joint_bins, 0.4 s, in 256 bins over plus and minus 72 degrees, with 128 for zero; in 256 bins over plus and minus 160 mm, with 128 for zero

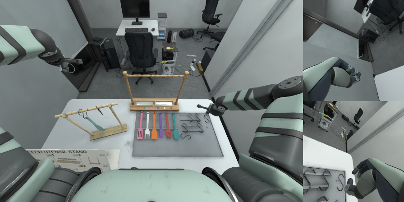R joints 118 38 9 106 29 31 7, 486 -406 159, 2 -1 -100, 77 -64 2, 7, tips 14 25 90, 15 52 91, 5 36 62, -8 34 56. L joints 153 25 5 94 44 -3 -18, 563 451 464, 2 31 -95, -87 -47 -17, 0, tips 12 -35 104, 20 -41 105, 5 -41 105, -9 -34 51. Torso joints 834. Base. Head 0 55. Camera 127 0 806, 57 0 -82, 0 -100 0

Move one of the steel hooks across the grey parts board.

97 126 134 97 124 120 138 21 128 128 128 128 128 128 128 128 128 128 128 128 128 128 128 128 128 128 128 0 128 128 128 128 128 128 128 128 128 128 128 128 128 128 128 128 128 128
